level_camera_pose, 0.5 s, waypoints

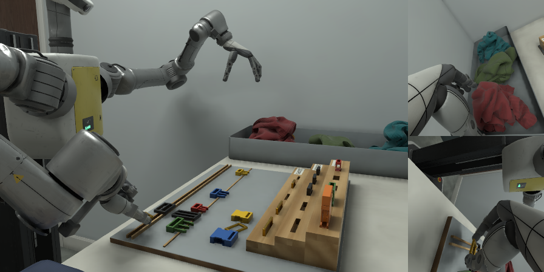R -130 280 623, 53 71 46, -63 -3 78, 15, tips 15 27 134, 17 69 135, 7 47 71, -11 45 63. L 142 34 1307, 0 100 0, -100 0 3, 104, tips 9 10 133, 25 -112 135, 6 -113 135, -11 -113 131. Base. Camera 329, 0 19 98, 100 0 0
R467570406553571546437497578015t500500500i500500500m500500500r500500500 L535509577500600500400500503104t500500500i500500500m500500500r500500500 B500500500

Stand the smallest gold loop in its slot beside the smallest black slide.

R489558421542586529414529541000t500508499i501492498m500501500r500501500 L536509577
